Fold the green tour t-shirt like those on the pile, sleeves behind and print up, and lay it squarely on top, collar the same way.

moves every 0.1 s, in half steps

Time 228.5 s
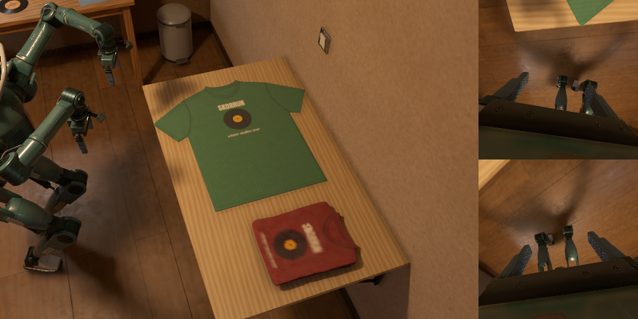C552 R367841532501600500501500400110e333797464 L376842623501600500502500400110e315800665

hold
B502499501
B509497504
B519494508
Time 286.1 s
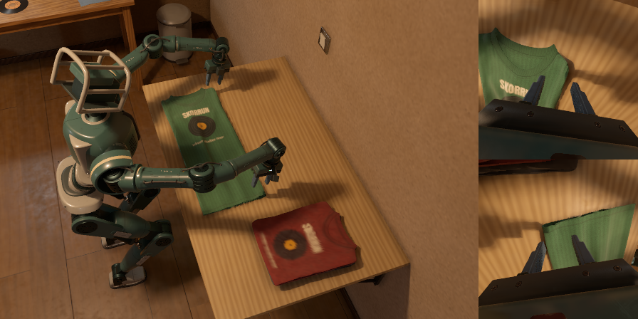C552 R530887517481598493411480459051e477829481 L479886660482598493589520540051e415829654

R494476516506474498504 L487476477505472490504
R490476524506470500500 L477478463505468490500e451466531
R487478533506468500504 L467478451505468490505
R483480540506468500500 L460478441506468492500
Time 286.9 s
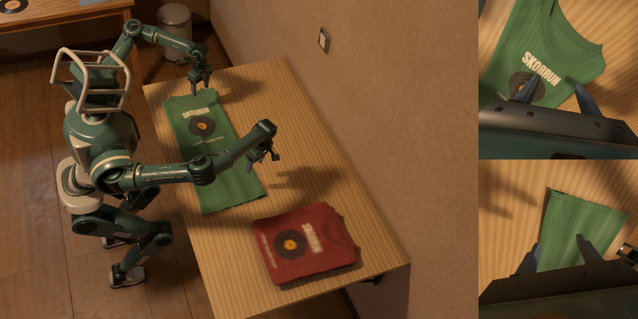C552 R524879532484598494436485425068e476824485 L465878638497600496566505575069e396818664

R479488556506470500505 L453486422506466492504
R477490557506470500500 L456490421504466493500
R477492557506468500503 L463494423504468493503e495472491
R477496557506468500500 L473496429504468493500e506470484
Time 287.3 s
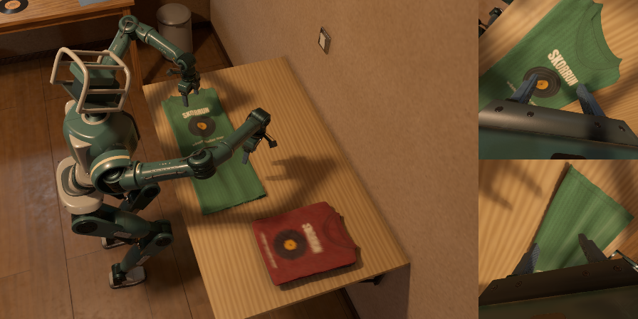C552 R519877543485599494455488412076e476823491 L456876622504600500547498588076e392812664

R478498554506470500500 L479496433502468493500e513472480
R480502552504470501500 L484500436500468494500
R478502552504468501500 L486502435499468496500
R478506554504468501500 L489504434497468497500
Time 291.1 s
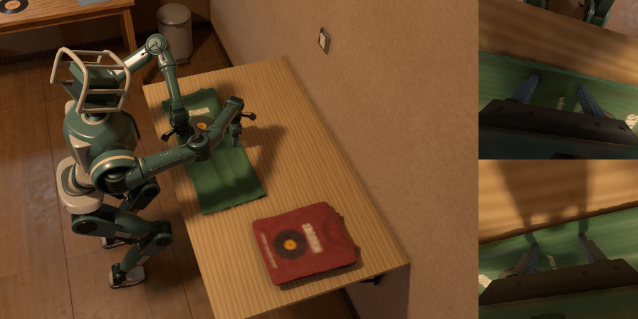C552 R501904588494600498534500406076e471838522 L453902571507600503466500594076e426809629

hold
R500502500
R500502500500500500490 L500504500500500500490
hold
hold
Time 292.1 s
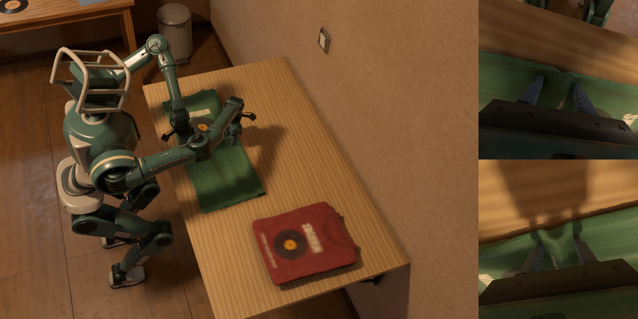C552 R501904588494600498534500406057e471838522 L453903571507600503466500594057e426809629

R500502500500500500492 L500504500500500500492
hold
hold
hold
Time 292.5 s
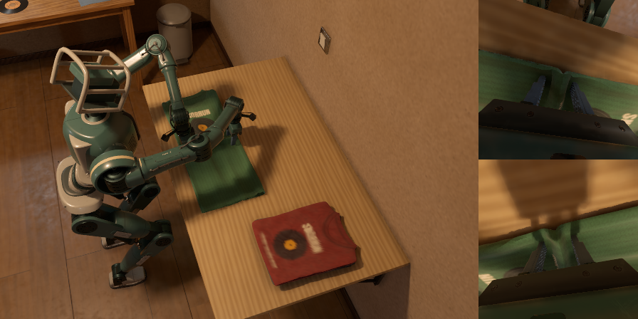C552 R500904588494600498534500406049e472838522 L453903571507600503466500594049e426809629

R502502499500500500491 L500504500500500500491
hold
hold
hold
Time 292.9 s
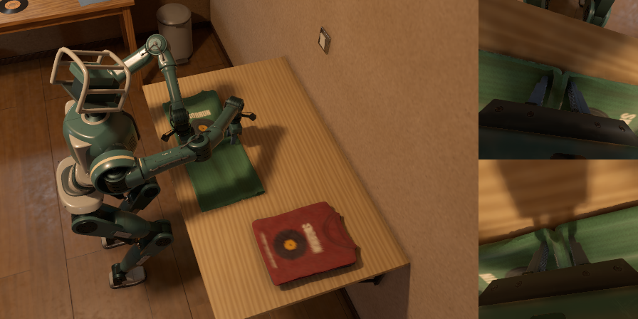C552 R501904588494600498534500406040e472838522 L453903571507600503466500594040e426809629

R500502500500500500492 L498504501500500500492
hold
hold
hold
R500504500498500501490 L500504500501500502490
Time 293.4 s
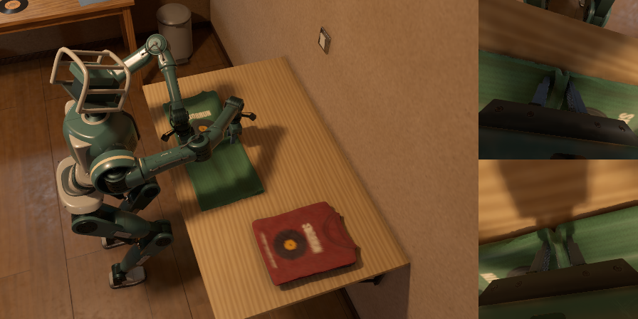C552 R501904588494600498534500406033e472838522 L453903571507600503466500594033e426809629

R500504500498500501490 L500504500501500502490
hold
hold
R499502498501500502492 L498504501500500500492
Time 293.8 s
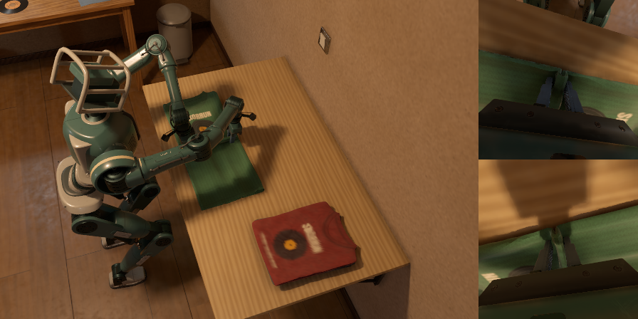C552 R501904588494600497534500406023e471838522 L453902571507600503466500594023e426809629

hold
hold
hold
R502504499500500500492 L498504501500500500492
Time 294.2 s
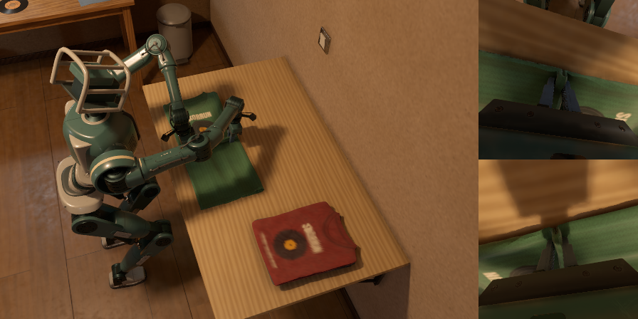C552 R500904588493600498534500406016e471838522 L453902571507600503466500594017e426809629

hold
hold
hold
R500504500500500500495 L501506502501500502494
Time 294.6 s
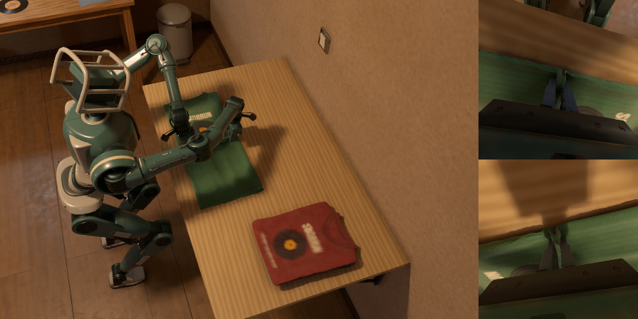C552 R500903588493600498534500406009e471838522 L453902571507600502466500594009e426809629

L501506502501500502494
hold
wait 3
R502502499e499492502 L499504502
R502492499e499482502 L499494502e500490500
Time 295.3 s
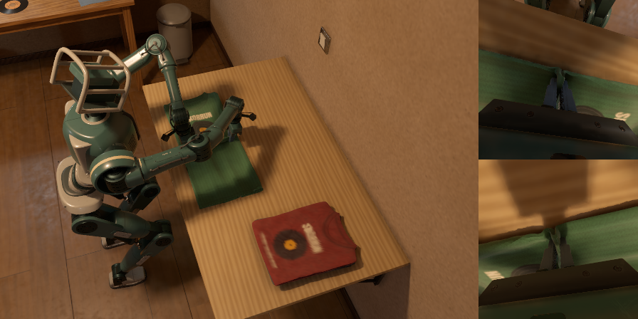C552 R500903588493600498534501406009e471838522 L454902571507600502466500594008e426809629

R502478499e499472502 L499480502e500476500
R500464500e500464500 L499464502e499464502
R500450500e500454500 L500450500e497454503
R500452500e500456500 L500452500e499456502
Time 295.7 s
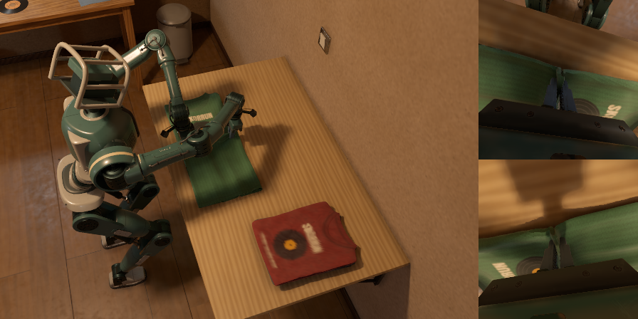C552 R501898588493600498534500406008e471830522 L453896571507600503466500594008e425802630

R500454500e500456500 L500454500e499456502
R500460500e500460500 L500462500e500458500
R500460500e500460500 L500462500e500460500
R500460500e500460500 L500460500e500460500
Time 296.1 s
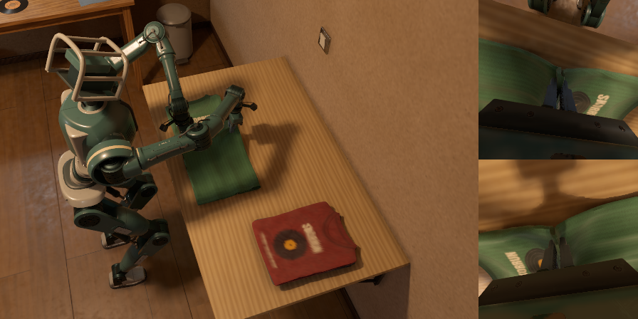C552 R501888588493600498534500406008e471822522 L453887571506600503466500594008e425793629

R500460500e500460500 L500460500e501460502
R500458500e500458500 L500458500e500458500
R500460500e500460500 L500460500e500458500
R500460500e500460500 L500460500e500458500
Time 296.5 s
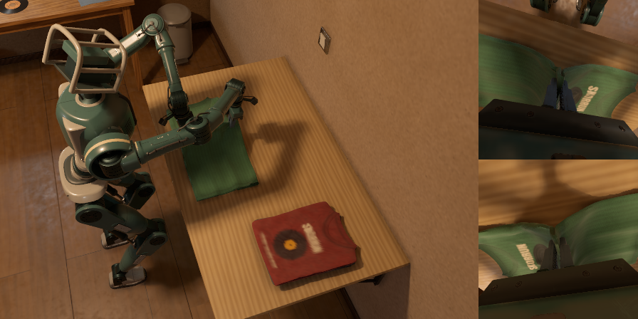C552 R501878588493600498534500406008e471813522 L453877571506600503466500594008e425784630

R500460500e500460500 L500460500e500460500
R500460500e500460500 L500460500e501460502
R500466500e500462500 L500466500e502462499
R500476500e500468500 L500476500e506468498
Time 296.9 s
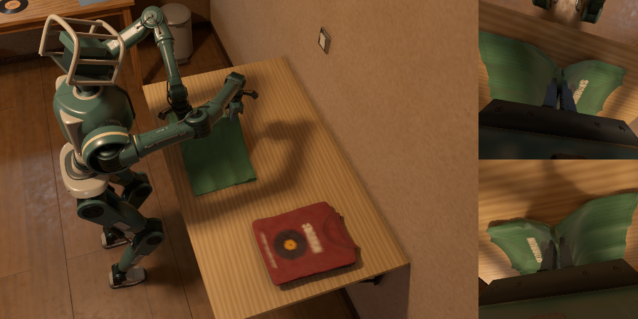C552 R501870588493600498534500406008e471805522 L453869571507600503466500594008e426776630

R500490500 Le504484499
hold
hold
hold
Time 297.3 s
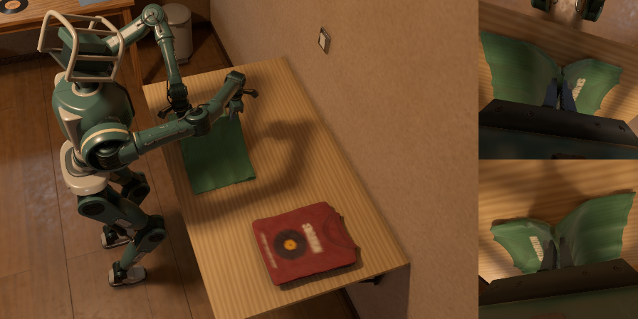C552 R501869588493600498534500406008e471803522 L453868571506600503466500594008e426774629

hold
hold
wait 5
R500494500 L500492500
R500488500 L500486500
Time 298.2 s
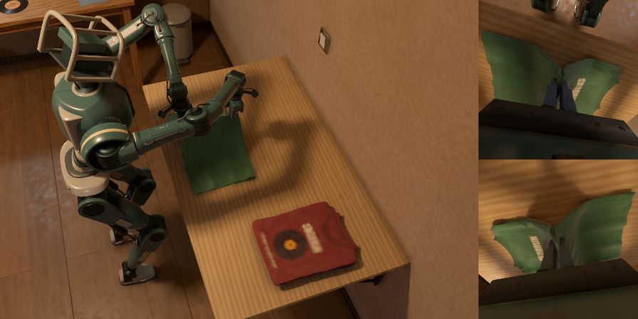C552 R501869588493600498534500406008e471803522 L453868571506600503466500594008e426774629

R500476500 L500474500
R500464500 L500464500
R500450500 L499452498
R500440500 L500442500
